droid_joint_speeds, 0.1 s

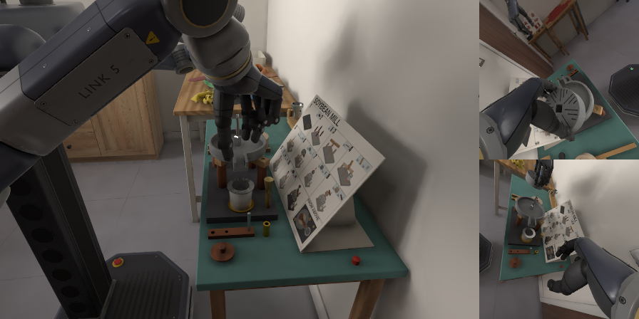R joints 74 93 -57 85 115 -94 -36, 442 -328 1099, 0 0 -100, 55 83 0, 54, tips 15 12 124, 23 81 126, 6 81 125, -10 40 66, -21 39 60. L joints 46 80 -56 91 107 -98 -41, 444 152 1038, 0 0 -100, -1 100 0, 94, tips 14 8 124, 21 -100 125, 4 -101 125, -12 -96 122, -28 -105 102. Torso joints 518. Base. Camera 414 -720 1301, 6 86 -51, 100 -7 -1

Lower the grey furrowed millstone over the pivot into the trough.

[0.00, 0.01, 0.01, -0.01, 0.01, -0.01, 0.01, 0.44, 0.000, 0.000, 0.000, 0.000, 0.000, 0.000, 0.000, 0.000, 0.000, 0.000, 0.000, 0.000, 0.000, 0.000, 0.000, -0.72, 0.39, 0.06, -0.60, 0.21, -0.17, -0.26, 0.18, 0.000, 0.000, 0.000, 0.000, 0.000, 0.000, 0.000, 0.000, 0.000, 0.000, 0.000, 0.000, 0.000, 0.000, 0.000, -0.006, 0.000, 0.000, 0.00]
